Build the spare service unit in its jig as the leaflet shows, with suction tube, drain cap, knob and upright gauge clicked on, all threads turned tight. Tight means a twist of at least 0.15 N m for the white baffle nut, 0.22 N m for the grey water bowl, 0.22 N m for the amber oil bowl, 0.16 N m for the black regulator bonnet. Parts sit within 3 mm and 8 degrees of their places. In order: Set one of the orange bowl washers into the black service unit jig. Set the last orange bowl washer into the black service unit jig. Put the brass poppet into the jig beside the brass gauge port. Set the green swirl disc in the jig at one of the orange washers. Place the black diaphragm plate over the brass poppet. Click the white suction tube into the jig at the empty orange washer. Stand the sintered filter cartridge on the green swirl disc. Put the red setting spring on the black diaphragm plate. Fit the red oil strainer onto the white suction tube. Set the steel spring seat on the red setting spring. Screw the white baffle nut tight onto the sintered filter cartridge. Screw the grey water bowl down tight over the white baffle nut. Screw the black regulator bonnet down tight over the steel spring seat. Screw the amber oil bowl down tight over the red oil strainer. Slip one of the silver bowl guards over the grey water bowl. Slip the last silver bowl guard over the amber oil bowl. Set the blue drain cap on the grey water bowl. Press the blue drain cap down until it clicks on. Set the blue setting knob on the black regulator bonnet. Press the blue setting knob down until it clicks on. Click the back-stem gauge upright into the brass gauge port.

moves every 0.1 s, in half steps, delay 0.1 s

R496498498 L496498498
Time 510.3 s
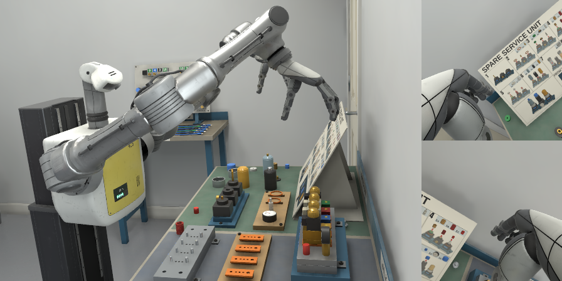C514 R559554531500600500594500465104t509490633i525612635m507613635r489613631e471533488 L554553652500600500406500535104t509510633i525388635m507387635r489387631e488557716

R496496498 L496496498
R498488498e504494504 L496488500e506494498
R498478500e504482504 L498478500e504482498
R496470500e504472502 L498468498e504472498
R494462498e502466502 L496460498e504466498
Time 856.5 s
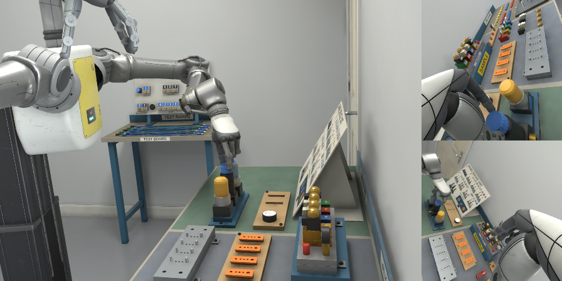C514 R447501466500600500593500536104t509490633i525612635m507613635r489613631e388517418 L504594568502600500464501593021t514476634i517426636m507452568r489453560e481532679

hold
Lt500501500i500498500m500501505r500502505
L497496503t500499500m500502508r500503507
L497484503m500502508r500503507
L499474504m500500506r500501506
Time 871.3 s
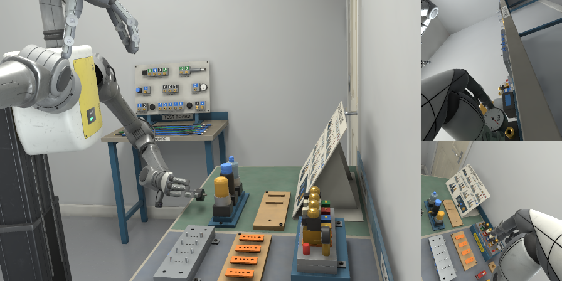C514 R447501466500600500593500536104t509490633i525612635m507613635r489613631e388517418 L483621574594516470523534591021t514475634i517426635m507452568r488453560e420591691

L528508494t500479495
L516500498t500479495
Lt500479495
Lt500479494
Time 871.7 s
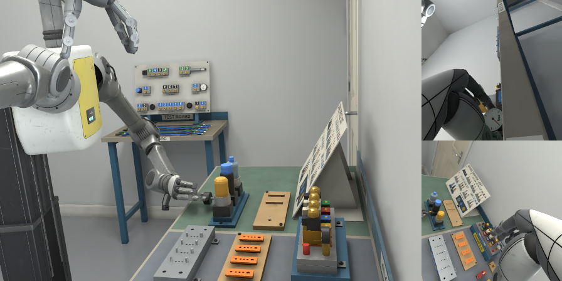C514 R447501466500600500593500536104t509490633i525612635m507613635r489613631e388517418 L486621573594516470523534591021t514475634i517426635m507452568r488453560e424592690

Lt500479494
Lt500479494
L499500502t500479495
L502500501500498496500t500479495
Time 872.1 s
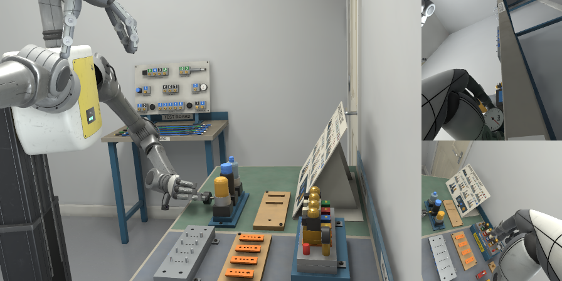C514 R447501466500600500593500536104t509490633i525612635m507613635r489613631e388517418 L486621573594517470523534591020t514475634i517426635m507452568r488453560e423592690

L504498501498498493500t500479495
L504498501498500493500t500479495
L504498500t500479495
L506498500t500479494
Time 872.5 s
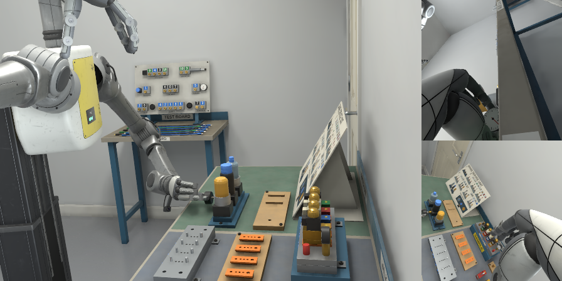C514 R447501466500600500593500536104t509490633i525612635m507613635r489613631e388517418 L488621573595512471524534591021t514475634i517426635m507452568r488453560e425592689

L506498500t501479494
L504498500t501479495
L504498500t501479495
L504498500t501479495
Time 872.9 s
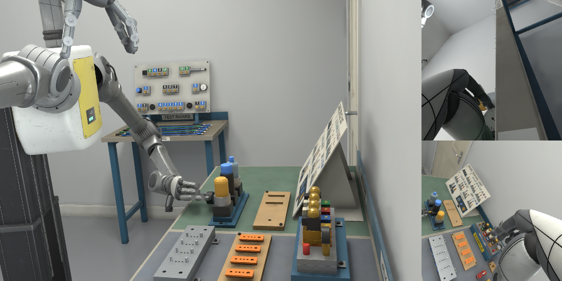C514 R447501466500600500593500536104t509490633i525612635m507613635r489613631e388517418 L489621573595513471524534591021t514475634i517426635m507452568r488453560e426592689

L506498500t501479495
Lt501478495
Lt501478494i502520494
L499498502t501479494
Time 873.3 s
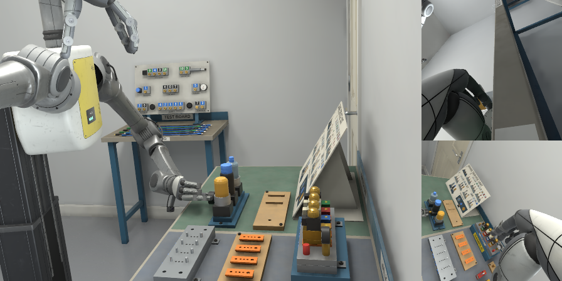C514 R447501466500600500593500536104t509490633i525612635m507613635r489613631e388517418 L490621572595513471524534591021t514475634i517426635m507452568r488453560e427592688

Lt501479494
Lt501476494i502523493
Lt504461485i506538484m500500501r500501501
Lt506449475i508549473
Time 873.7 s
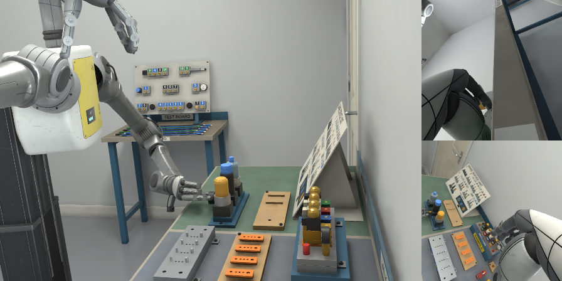C514 R447501466500600500593500536104t509490633i525612635m507613635r489613631e388517418 L490621572595513471524534591020t514475634i516426635m507452568r488453560e427592688

L502498501t506449475i510549473
L506498500t506448474i510550472r500499500
L510498497t506450475m500500499
L512496496t506451476i510552471
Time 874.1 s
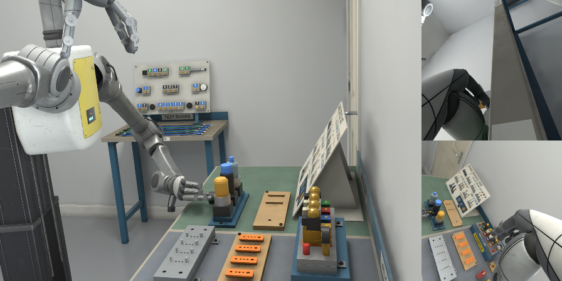C514 R447501466500600500593500536104t509490633i525612635m507613635r489613631e388517418 L491621573595513471524534591018t515472633i517423635m507452568r488453561e427592688

L516496493t505452476r500500499
L520496493t505452477
L524496492t507451475i510552473
L527496491t507451475i510552474
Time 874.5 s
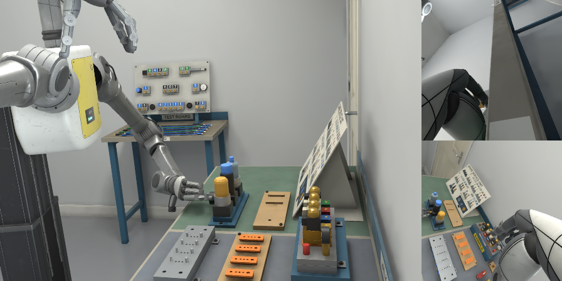C514 R446501467500600500593500536104t509490633i525612635m507613635r489613631e388517418 L492622573595513471523534591018t515471633i516423634m507452567r488453560e428592688

L532496489t507451475
L535496488498500499500t507452476
L537496487t506452476
Lt507452476
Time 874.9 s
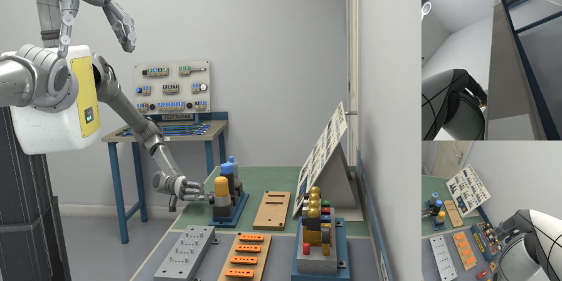C514 R445500467500600500593500536104t509490633i525612635m507613635r489613631e388517418 L492622573595513471523534591018t515471633i516423634m507452567r488453560e429591687

L535496488t507452476
Lt507452475
Lt507452475
L521496491t507452475
L502496494t507452476
L495496496t507452476
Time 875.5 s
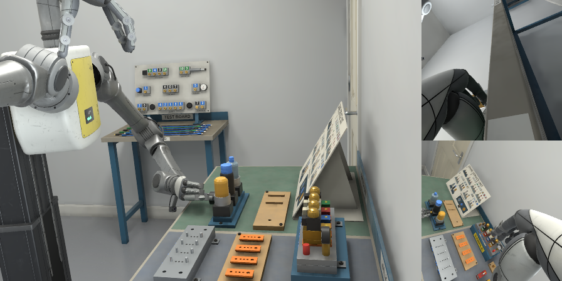C514 R446501467500600500593500536104t509490633i525612635m507613635r489613631e388517418 L492622573595513471524534591018t515471633i516423634m507452567r488453560e428591688

L491496496t507452475
L491496496t507451475
Lt507451475
L493496497t507451475
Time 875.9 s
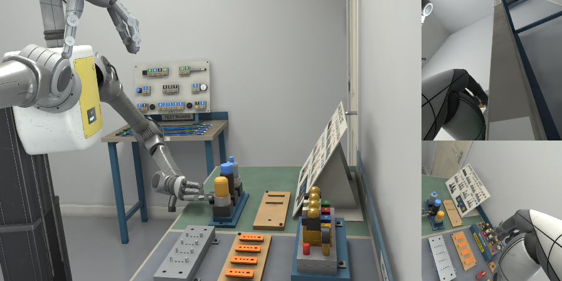C514 R447501466500600500593500536104t509490633i525612635m507613635r489613631e388517418 L491622573595513471523534591018t515471633i516423634m507452567r488453560e428591688

Lt507451475
Lt505457480i508546480
L494496500500500500500t502481495i503521495
L497498501503500499500t500501500i500500501
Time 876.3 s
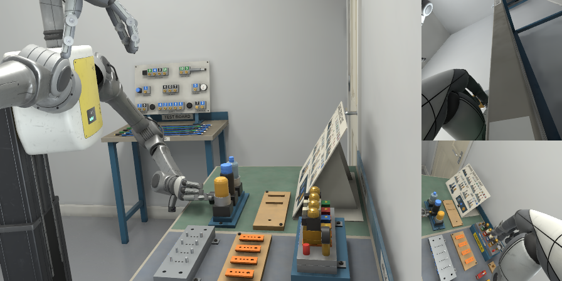C514 R447501466500600500593500536104t509490633i525612635m507613635r489613631e388517418 L491621573595513471523534591018t515472633i516423634m507452567r488453560e427591688

L499500502501500498500i500499500
L499500504498500499500t500499499i500498499
Lt500499499i500499499
L499500504502500501500t500501500i500498500
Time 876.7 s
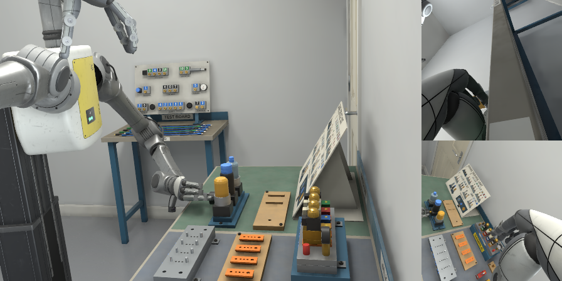C514 R447501466500600500593500536104t509490633i525612635m507613635r489613631e388517418 L491621573595512471524534591022t515474633i516421634m507452567r488453560e428591688

Lt499506500i500494501m500501503r500501502
L495498502498500499500t498510501i500490501m500501506r501502506
L481498505t499508501i500492501m500500506r501503507
L462496509i500497501m500500507r500502507
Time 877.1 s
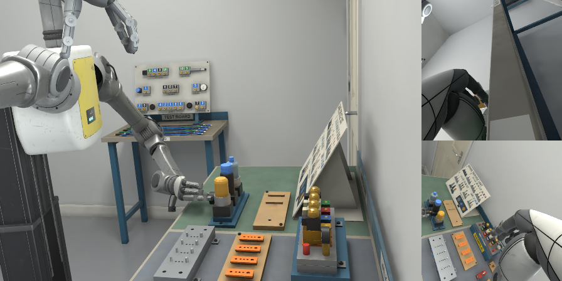C514 R447501466500600500593500536104t509490633i525612635m507613635r489613631e388517418 L491621573595512471524534591033t513481634i516412635m507453572r489455564e427591689

L451482516500500504500t500501500i500502500m499500506r500501505
L451460522503500510500i500503500m499501505r500500504
L462438539504498517500t500499500i500503500m500500503
L477420555504498523500i500502500e430466554
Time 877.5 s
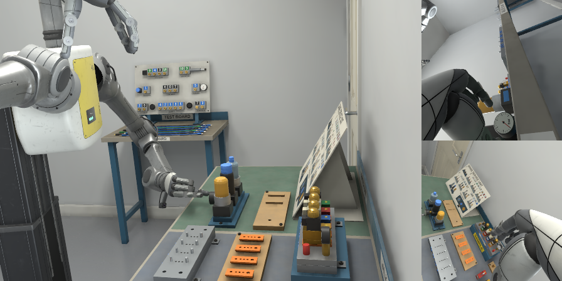C514 R447501466500600500593500536104t509490633i525612635m507613635r489613631e388517418 L482616577594518471522533592035t513484634i516413635m506453579r489457571e416589696

L494414571505500526500i500502500e435452558
L510418581507502526500e455436562
L518420586507500526500e498404572
L522422588504498527500e532366579
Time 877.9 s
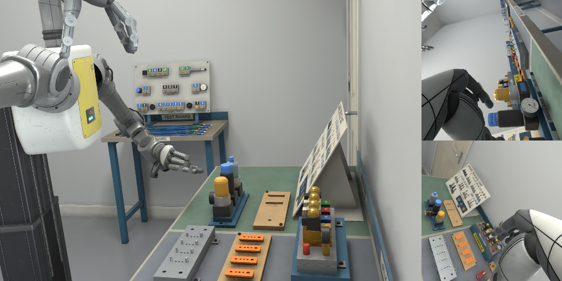C514 R447501466500600500593500536104t509490633i525612635m507613635r489613631e388517418 L481600592588538472515533593033t513483634i516415635m507453580r489456571e408574710

L523426586504498527500
L522428583507498526500
L515440566505498519500
L511454549503498514500
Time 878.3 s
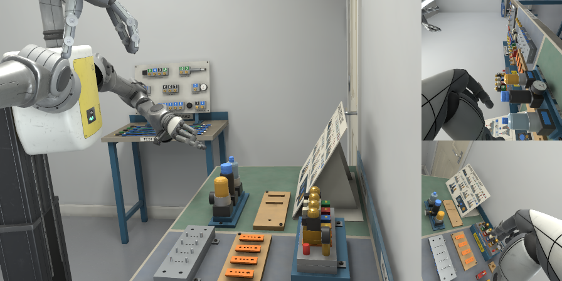C514 R447501466500600500593500536104t509490633i525612635m507613635r489613631e388517418 L485585610579556475509531595033t513483634i516415635m507453580r489456571e412543722

L506474528502500507500
L502490511501500503500
hold
hold
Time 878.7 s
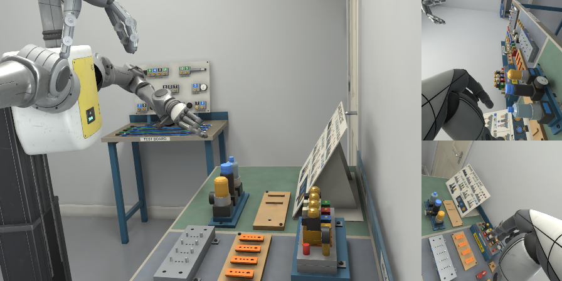C514 R447501466500600500593500536104t509490633i525612635m507613635r489613631e388517418 L486581615576561475507530595033t513483634i516415635m507453580r489456571e410538724

hold
hold
hold
hold
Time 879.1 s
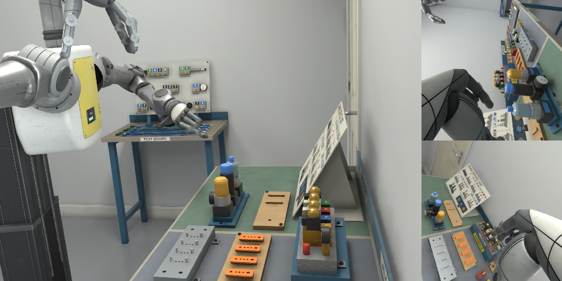C514 R447501466500600500593500536104t509490633i525612635m507613635r489613631e388517418 L486581615576560476507530595033t513483634i516415635m507453580r489456571e410538724

hold
hold
hold
hold
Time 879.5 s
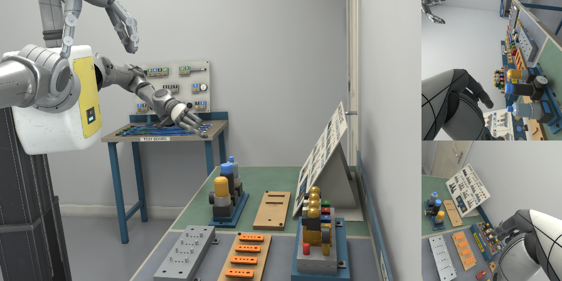C514 R447501466500600500593500536104t509490633i525612635m507613635r489613631e388517418 L486581615576560476507530595033t513483634i516415635m507453580r489456571e410538724

done
